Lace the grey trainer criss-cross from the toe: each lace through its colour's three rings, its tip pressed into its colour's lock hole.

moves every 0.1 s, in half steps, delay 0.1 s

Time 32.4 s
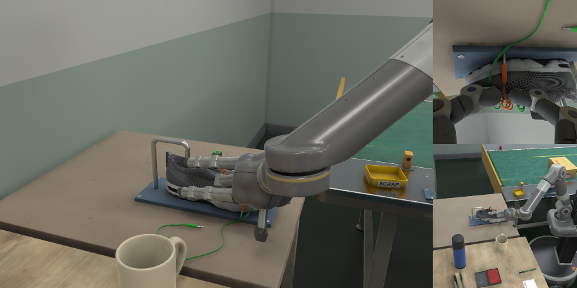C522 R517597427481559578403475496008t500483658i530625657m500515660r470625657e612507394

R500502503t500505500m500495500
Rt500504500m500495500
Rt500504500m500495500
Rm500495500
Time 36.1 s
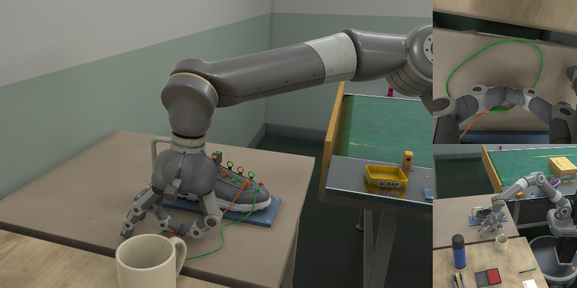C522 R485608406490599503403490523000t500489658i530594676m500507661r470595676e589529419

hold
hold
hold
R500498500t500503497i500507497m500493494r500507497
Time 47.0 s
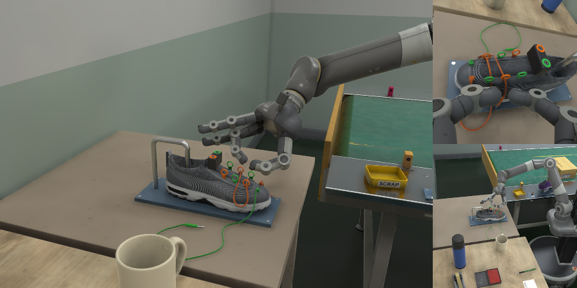C522 R519592447444557440418470549008t500483658i530623658m500515660r470622659e641523445

hold
hold
hold
R496502498t500499500m500501500
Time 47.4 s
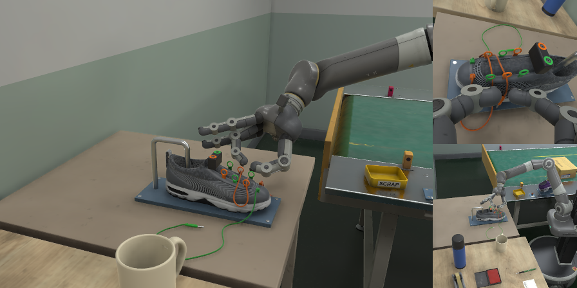C522 R519593447444556440418470549008t500483658i530623658m500515660r470622659e641523445

R492504496
R488508494499500498500
R487508492
R487508492
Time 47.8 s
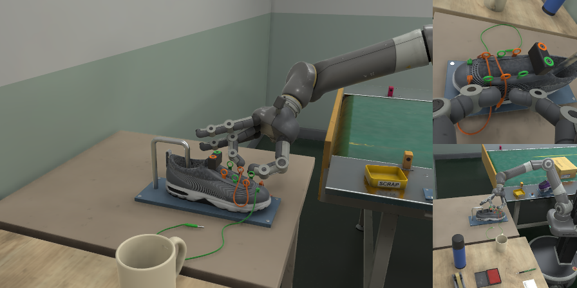C522 R516594446444557439418471549010t500482658i530623658m500515660r470622659e639524446

R491508494
R494506495
R495504493
hold
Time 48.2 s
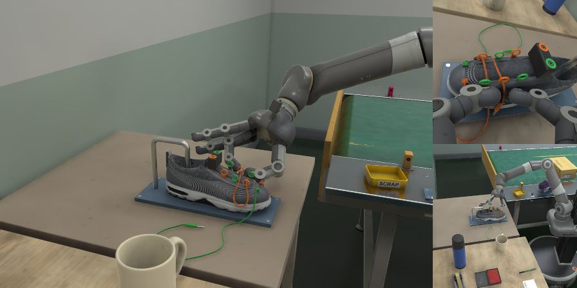C522 R515595445444557439418471549010t500482658i530623658m500516660r470622659e638525446

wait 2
Rt500500501
Rt500505501m500495500r500502498
hold
Rm500495500
R499502498t500504500m500495500
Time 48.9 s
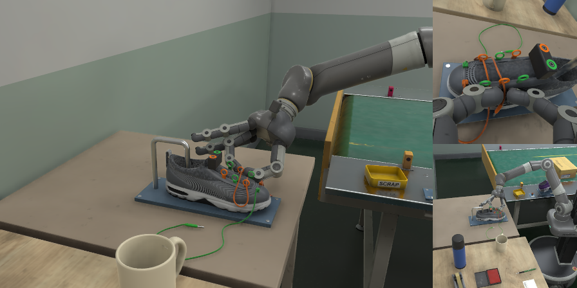C522 R515595444444557439418471549001t500487658i530623658m500511660r470621660e638524446

Rt500504500m500495500
Rm500495500
Rt500504500m500494500
Rt500504500m500494499
Rt500501499i500501499m500496498
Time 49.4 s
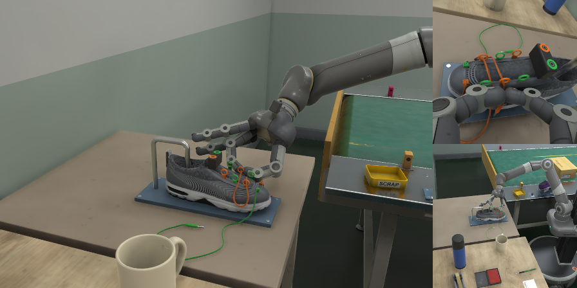C522 R515595445444557439418471549000t500489659i530623658m500508662r470621660e638524446

Rt500505497i500498501m500492495r500500499
Rt500507495i500494505m500488492r500496503
R498500501i500491507r500493506
R501496509t500507496i500493505r500494505
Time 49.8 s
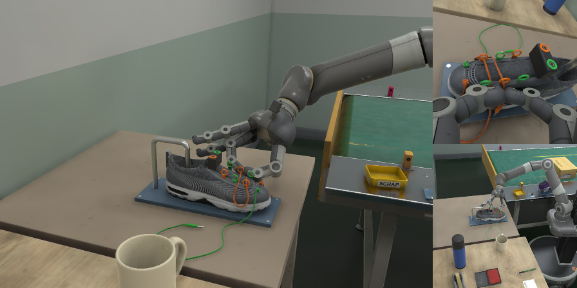C522 R515595445444557439418471549000t500489658i530615665m500507661r470615666e638524446

R503494518502500496500i500495504r500495503
R500494524504502492500t500506497i500498501m500490494r500495503
R491494529510504486500t500504498m500493496r500497502
R484496533515508480500i500501499r500503498
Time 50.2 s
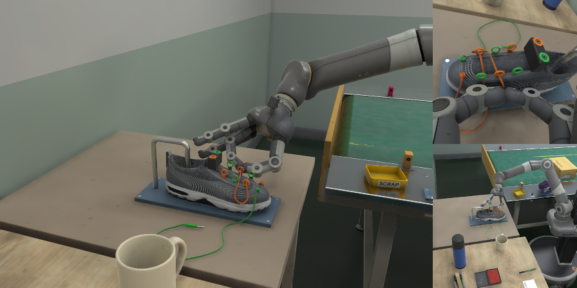C522 R514594450447562442417475549000t500489658i530608670m500507661r470604672e635524445

R477496533519510475500i500498501r500506496
R471496535522512472500t500505497i500496502m500492495
R466496536525512470500i500495503m500491495r500503498
R465498534525514470500t500506497i500495503m500490494r500502499
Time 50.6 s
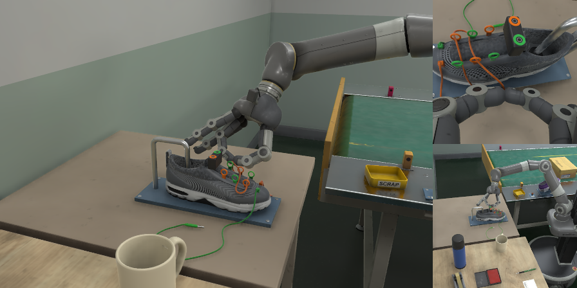C522 R509594458458580457417484553000t500489658i530605671m500507661r470607671e623522439

R463498528528516471500t500506496i500494503m500489493
R463498524528516471500t500507496i500496502m500488493r500501499
R467502518528516473500i500497501
R477510519526514474500i500497501r500499500
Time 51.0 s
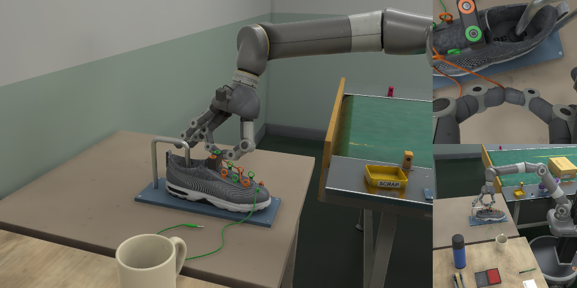C522 R501594464473594479421491560000t500489658i530600674m500507661r470608670e608525433

R493512515524512478500i500496501r500497502
R510518510522512482500i500496502r500495503
R529526509520510486500r500495503
R542530507515508490500r500497501
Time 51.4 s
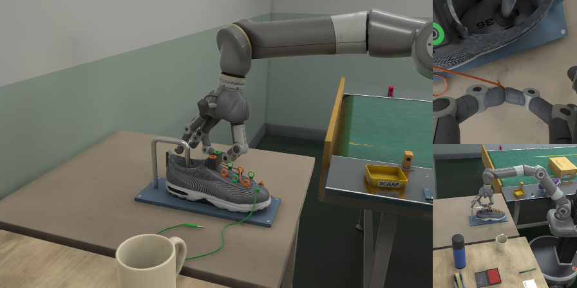C522 R503598467485599496425491566000t500489658i530596676m500507661r470604673e603524428

R551532506511506492500r500498501
R555530505509504491500t500505497i500499500m500491495r500498501
R553526507507504493500t500504498i500501499m500494496r500497501
R549524507507504495500i500502499m500493496r500499500
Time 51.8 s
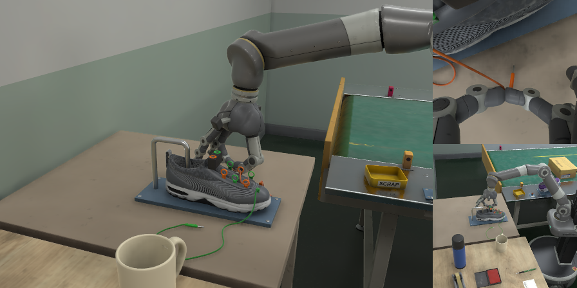C522 R514604468490599503427491568000t500489658i530594676m500507661r470601674e607519425

R542520505505502497500i500505498e525484494
R533514502502502496500i500505498
R521510502i500504498r500501499
R508504501502500499500i500503498r500501499
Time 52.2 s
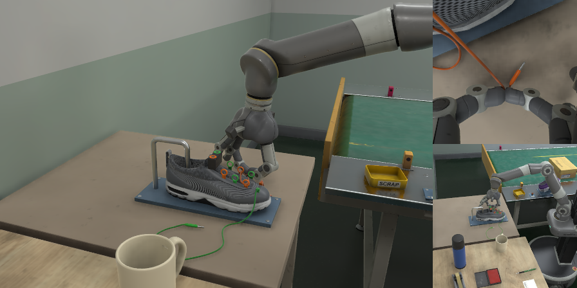C522 R522608470493600506428491569000t500489658i530599674m500508661r470601674e613516423

Rr500502499
Ri500502499
hold
hold
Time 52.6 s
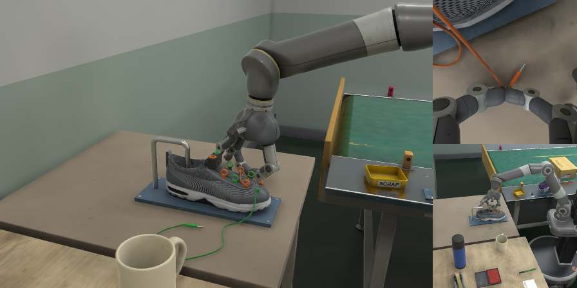C522 R522609470493600507428490569000t500489658i530602673m500508661r470603672e613515422

hold
hold
Rt500503498i500502499m500495496r500502499
R502498499t500498499i500511493m500501498r500510494
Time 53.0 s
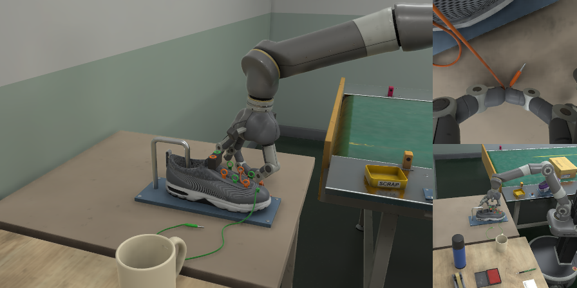C522 R522608470493600507428490569000t500489658i530603672m500508661r470603672e613515422

Rt500492499i500518488m500508498r500518488
R500496500t500491500i500518487m500510499r500517488
R497494500500506500500t500492500i500513490m500510500r500513489
R496490501500514500500i500507494m500506500r500507494
